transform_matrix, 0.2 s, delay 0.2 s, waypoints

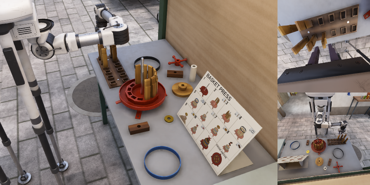R 585 306 943, -1 0 -100, 0 -100 0, 30. Base. Camera 292 -1204 1798, 25 72 -64, 94 -34 -1
matrix: 1.000 -0.004 -0.007 0.585 -0.004 -1.000 -0.004 0.306 -0.007 0.004 -1.000 0.943; gripper: 0.030
base: 0.000 0.000 0.000

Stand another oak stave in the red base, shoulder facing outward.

matrix: 1.000 -0.011 -0.001 0.585 -0.011 -1.000 0.003 0.305 -0.001 -0.003 -1.000 0.937
